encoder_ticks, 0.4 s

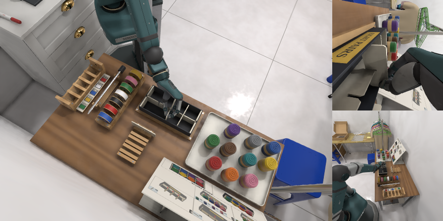R joints -95 30 106 -20 -53, 23 669 865, 44 60 -67, -70 70 16, 0, tips 15 38 124, 21 50 125, 4 53 125. Torso joints 472. Base. Camera 193 927 1632, -20 -33 -92, -93 37 7
971,2392,3258,1816,1441,0,15,38,124,21,50,125,4,53,125,472,0,0,2048

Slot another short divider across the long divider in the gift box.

972,2415,3267,1783,1440,0,18,52,120,20,40,121,4,49,123,472,0,0,2048
